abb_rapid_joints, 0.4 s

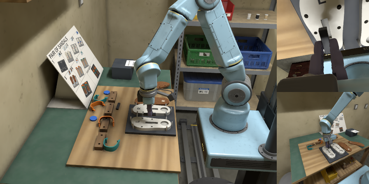R joints 12 23 35 126 -29 48 24, 413 110 96, -9 0 -100, -3 -100 0, 11. Torso joints 509. Camera 412 987 718, 5 -86 -52, -100 -6 2
MoveAbsJ [12.3,22.5,35.1,126.0,-29.1,48.1,23.7], vmax, fine, tool0;
g_MoveTo 10.7;
Set_torso [508.9];

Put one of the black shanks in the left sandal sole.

MoveAbsJ [10.9,25.1,33.7,129.1,-30.5,42.7,25.4], vmax, fine, tool0;
g_MoveTo 0.0;
